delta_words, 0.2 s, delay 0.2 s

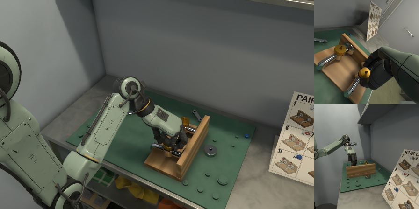R 18 723 615, 0 100 0, 96 -1 -29, 41, tips 20 26 149, 30 86 150, 8 86 150, -13 51 69. Base. Camera 841, -2 66 75, 100 3 0

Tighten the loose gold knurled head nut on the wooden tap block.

R down 1 near 1 ccw 30 open 1t500499500i500500500m500500500r500498509 B500500500
